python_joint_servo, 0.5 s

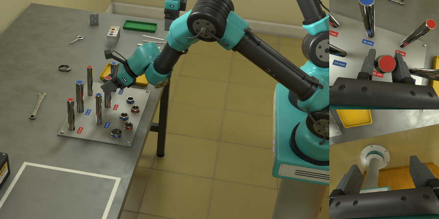R joints -7 26 108 -26 51 24, 582 -275 213, 0 0 -100, 0 -100 0, 94. L joints -12 54 106 -132 39 -43, 752 40 90, 74 10 -66, 13 -99 0, 34. Camera 336 1630 1122, 11 -82 -57, -98 -17 6
right.servo_j([-0.115, 0.459, 1.892, -0.456, 0.886, 0.423])
right.gripper.move(0.094)
left.servo_j([-0.210, 0.934, 1.856, -2.296, 0.674, -0.759])
left.gripper.move(0.034)

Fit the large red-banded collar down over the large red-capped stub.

left.servo_j([-0.169, 1.026, 1.831, -2.404, 0.711, -0.670])
left.gripper.move(0.030)
